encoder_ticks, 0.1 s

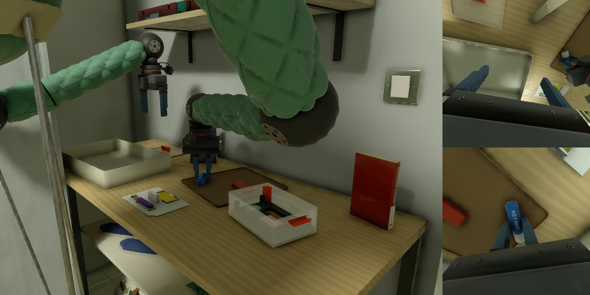R joints 45 -3 -78 71 -137 86 30, 650 289 765, 0 0 -100, -65 76 0, 25. L joints 6 37 3 111 40 -113 11, 623 509 945, 0 0 -100, 0 -100 0, 110. Torso joints 862. Camera 54 -447 1097, 65 71 -25, 74 -68 -1
2558,2011,1158,2855,486,3030,2387,25,2113,2468,2081,3306,2502,758,2171,110,862

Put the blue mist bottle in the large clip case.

2559,2010,1158,2853,487,3031,2387,15,2113,2468,2081,3306,2502,758,2170,110,862
